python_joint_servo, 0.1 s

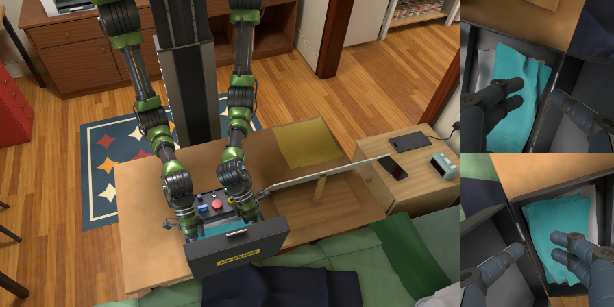R joints -6 25 80 -6 -60 -160, 717 -153 120, 10 14 -99, -98 19 -7, 31, tips 0 -25 145, 12 23 147, -12 24 147. L joints -23 34 66 -31 -65 -143, 716 38 121, 5 13 -99, 98 20 8, 31, tips 0 24 146, 12 -24 147, -12 -24 147. Torso joints 674. Base. Camera 1245 -159 1198, -61 15 -77, 29 96 -4
right.servo_j([-0.097, 0.433, 1.395, -0.102, -1.039, -2.785])
right.gripper.move(0.031)
right.move_thumb(0.000, -0.025, 0.145)
right.move_index(0.012, 0.023, 0.147)
right.move_middle(-0.012, 0.024, 0.147)
left.servo_j([-0.397, 0.590, 1.143, -0.546, -1.137, -2.502])
left.gripper.move(0.031)
left.move_thumb(0.000, 0.024, 0.146)
left.move_index(0.012, -0.024, 0.147)
left.move_middle(-0.012, -0.024, 0.147)
torso.move(0.674)
base.move(0.000, 0.000, 0.000)

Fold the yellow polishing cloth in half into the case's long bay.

right.servo_j([-0.097, 0.430, 1.417, -0.098, -1.063, -2.789])
right.gripper.move(0.032)
left.servo_j([-0.399, 0.588, 1.165, -0.542, -1.160, -2.515])
left.gripper.move(0.032)
